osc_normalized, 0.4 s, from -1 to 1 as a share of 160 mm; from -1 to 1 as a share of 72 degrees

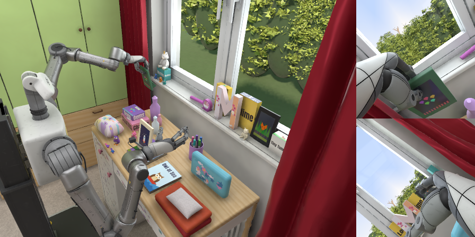R 526 -328 178, 80 59 14, 56 -81 18, 104, tips 9 -10 133, 25 112 135, 7 113 135, -11 113 131. L 737 324 177, 38 -1 -92, -92 0 -38, 6, tips 17 -40 132, 24 -61 135, 7 -62 135, -11 -64 132. Camera -7 -1109 838, 49 68 -54, 82 -57 3

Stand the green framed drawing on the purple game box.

[0.000, -0.001, 0.000, 0.000, 0.000, 0.000, -1.00, 0.000, 0.000, 0.000, 0.000, 0.000, 0.000, 0.000, 0.000, 0.000, 0.000, 0.000, 0.000, -0.523, -0.149, -0.087, -0.012, 0.183, -0.023, 1.00, 0.006, -0.005, 0.001, 0.000, 0.000, 0.000, 0.000, 0.000, 0.000, 0.000, 0.008, 0.001]
